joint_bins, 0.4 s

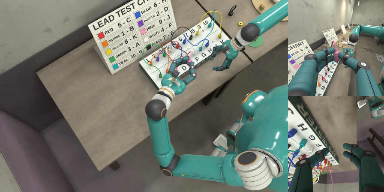R joints 72 77 -64 135 74 -58 -72, 391 -139 119, 22 38 -90, -86 51 0, 36, tips 0 -27 146, 12 26 147, -12 26 147. L joints 52 32 7 116 99 -79 66, 445 66 379, 12 -98 -17, -99 -12 0, 7, tips 0 14 145, 12 -10 146, -12 -10 147. Torso joints 456. Base. Camera 277 521 1351, 21 -24 -95, -77 -64 0

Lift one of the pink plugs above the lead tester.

128 128 128 128 128 128 128 74 128 128 128 128 128 128 128 128 128 147 108 105 102 138 124 104 0 128 128 128 128 128 128 128 128 128 128 128 128 128
